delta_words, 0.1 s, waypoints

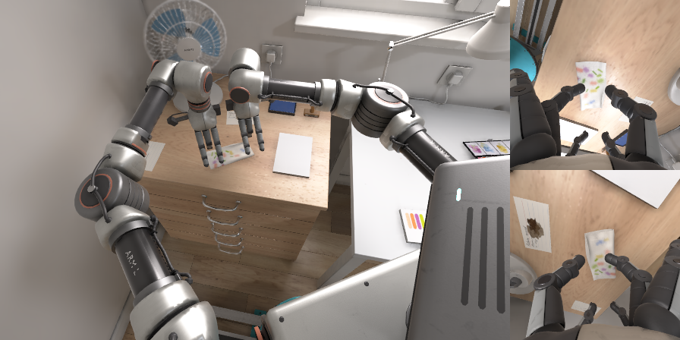R -26 641 604, -1 100 5, 30 5 -95, 30, tips 0 -25 145, 23 103 129, 0 23 147, -23 103 129. L -148 640 555, -1 100 5, -30 -5 95, 30, tips 0 25 145, 23 -99 133, 0 -23 146, -23 -99 133. Base. Camera 754, 1 83 56, 100 -1 0

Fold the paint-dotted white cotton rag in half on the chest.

R right 2 up 5 near 6 tipnear 1 open 1t500499500i500500500m500501500r500500500 L up 4 near 4 tipnear 1t500500500i500497497m500499500r500497497 B500500500
